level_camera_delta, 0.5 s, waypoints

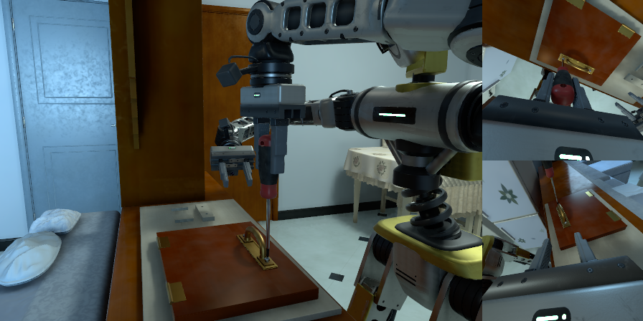R -8 184 762, 16 41 -90, -98 0 -17, 45. L 45 97 516, 0 100 -1, -49 1 87, 33. Base. Camera 298, 0 17 98, 100 0 0

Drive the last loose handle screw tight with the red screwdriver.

R500500500 L501500502501371501467 B500500500
